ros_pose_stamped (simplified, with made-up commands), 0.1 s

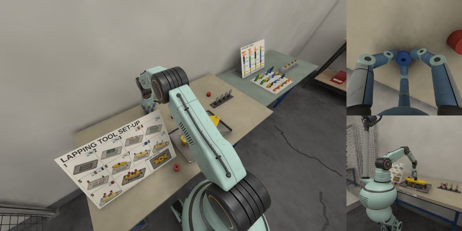R 629 -41 20, 1 0 -100, -19 98 0, 27, tips 0 -23 147, 18 10 148, -18 11 147. Base. Camera 35 166 694, 53 -37 -77, -57 -82 0
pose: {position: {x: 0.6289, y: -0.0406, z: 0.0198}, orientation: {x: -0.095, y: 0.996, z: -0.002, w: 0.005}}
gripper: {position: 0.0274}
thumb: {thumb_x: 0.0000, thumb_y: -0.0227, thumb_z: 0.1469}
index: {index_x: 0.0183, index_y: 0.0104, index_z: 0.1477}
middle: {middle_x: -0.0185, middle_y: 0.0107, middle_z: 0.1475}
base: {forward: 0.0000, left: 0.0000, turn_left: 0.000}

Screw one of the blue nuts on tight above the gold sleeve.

pose: {position: {x: 0.6289, y: -0.0407, z: 0.0195}, orientation: {x: -0.095, y: 0.996, z: -0.002, w: 0.005}}
gripper: {position: 0.0112}
thumb: {thumb_x: 0.0000, thumb_y: -0.0147, thumb_z: 0.1429}
index: {index_x: 0.0073, index_y: 0.0044, index_z: 0.1417}
middle: {middle_x: -0.0075, middle_y: 0.0047, middle_z: 0.1415}
base: {forward: 0.0000, left: 0.0001, turn_left: 0.000}
